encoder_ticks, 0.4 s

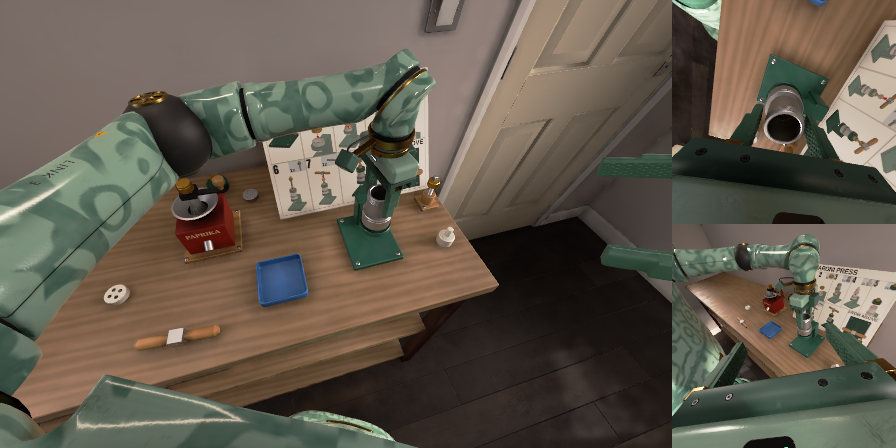R joints 22 39 23 132 -106 108 -63, 363 -222 1183, 27 90 -34, 96 -26 9, 110. L joints 89 9 -83 78 -136 115 155, 505 2 1003, 1 0 -100, 82 57 0, 57. Torso joints 351. Base. Camera 136 14 1381, 61 12 -78, 19 -98 0
2304,2492,2306,3549,848,3282,1334,110,3063,2146,1100,2932,496,3353,3814,57,351,0,0,2048

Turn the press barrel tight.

2304,2492,2306,3549,847,3282,1334,110,3065,2145,1099,2930,497,3353,3810,32,351,0,0,2048
